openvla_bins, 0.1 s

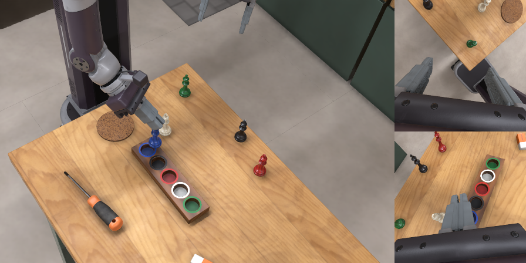R -94 -20 1180, 60 64 48, -34 75 -57, 3. L 61 -271 1259, -24 76 61, -96 -29 -1, 94. Camera 1084, 7 -58 -81

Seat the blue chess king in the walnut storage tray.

125 131 131 129 130 130 0 128 128 128 128 128 128 255
